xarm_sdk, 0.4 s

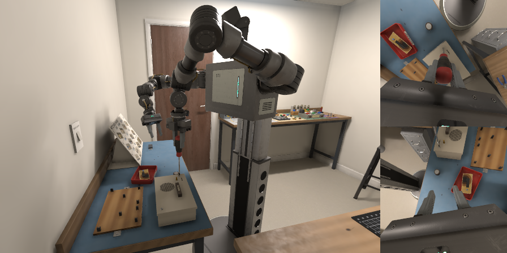R 423 -249 214, -4 57 -82, 100 7 0, 44. L 412 -3 232, 1 0 -100, -34 94 0, 29. Base. Camera 762 637 518, -52 -81 -27, -84 54 0
right.set_servo_cartesian([423.4, -249.3, 213.6, -180.0, -34.5, 94.0])
right.set_gripper_position(342)
left.set_servo_cartesian([412.0, -3.3, 231.6, -179.9, 0.5, -160.0])
left.set_gripper_position(223)
base.move(0.0, 0.0, 0.0)

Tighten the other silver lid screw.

right.set_servo_cartesian([423.7, -249.5, 213.3, -180.0, -34.5, 94.0])
left.set_servo_cartesian([411.6, -3.6, 237.0, -180.3, 0.3, -129.8])
left.set_gripper_position(8)
